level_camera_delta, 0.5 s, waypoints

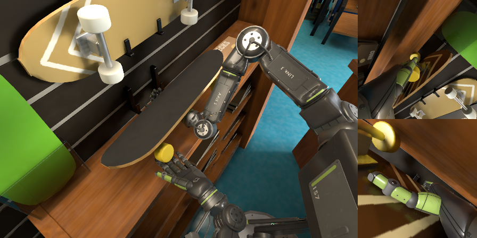R -80 483 551, -54 -71 46, -55 71 45, 55, tips 122 13 41, 23 81 105, 5 84 111, -13 79 106, -40 123 85. L -33 497 282, -39 -71 59, 54 -70 -47, 28, tips 55 -104 74, 26 -142 99, 4 -153 103, -17 -145 98, -40 -123 85. Camera 616, -2 77 63, 100 3 0

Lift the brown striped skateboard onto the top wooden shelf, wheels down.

R499497500500501496484t501515471m500500500r500500500l500499500 L549480480519523506501t500501499i500498497m501500500r500503503l500500500
